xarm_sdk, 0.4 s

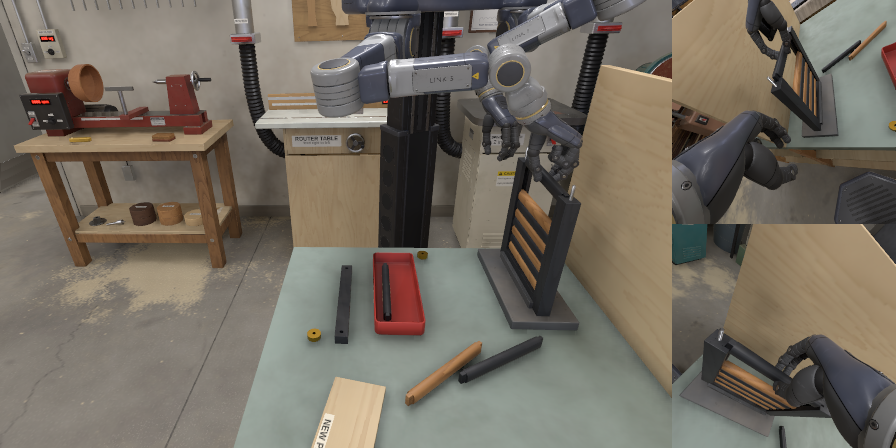R 477 -95 278, -3 2 -100, 49 87 0, 12, tips 15 34 124, 24 61 125, 7 61 125, -10 43 56, -22 42 51. L 254 3 247, -1 0 -100, -100 0 1, 33, tips 15 -23 124, 23 -71 125, 6 -70 125, -10 -41 66, -22 -39 59. Base. Camera 973 -791 578, -80 37 -47, 44 90 -3
right.set_servo_cartesian([476.8, -94.8, 278.1, 179.8, -1.9, 150.9])
right.set_gripper_position(103)
right.move_thumb(15.3, 34.0, 124.2)
right.move_index(24.1, 60.6, 125.1)
right.move_middle(6.8, 60.8, 125.3)
right.move_ring(-10.5, 43.1, 55.6)
right.move_little(-22.0, 41.6, 51.0)
left.set_servo_cartesian([254.1, 2.8, 247.1, 179.7, 0.2, -89.7])
left.set_gripper_position(293)
left.move_thumb(14.9, -22.5, 124.1)
left.move_index(23.4, -70.8, 125.4)
left.move_middle(6.3, -70.5, 125.3)
left.move_ring(-9.6, -40.5, 66.1)
left.move_little(-21.8, -39.5, 59.1)
base.move(0.0, 0.0, 0.0)

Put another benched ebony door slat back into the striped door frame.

right.set_servo_cartesian([476.4, -94.8, 256.6, 179.7, -0.9, 151.3])
right.set_gripper_position(0)
right.move_thumb(17.2, 53.8, 116.8)
right.move_index(22.3, 50.0, 121.3)
right.move_middle(5.7, 52.4, 120.9)
right.move_ring(-10.7, 43.4, 55.2)
right.move_little(-21.4, 41.1, 51.4)
left.set_servo_cartesian([254.0, 2.7, 247.2, 179.7, 0.2, -89.7])
left.set_gripper_position(297)
left.move_thumb(15.0, -22.6, 124.1)
left.move_index(23.3, -70.7, 125.4)
left.move_middle(6.3, -70.4, 125.3)
left.move_ring(-9.7, -40.6, 65.5)
left.move_little(-21.6, -39.5, 59.1)
base.move(0.1, 0.0, 0.0)
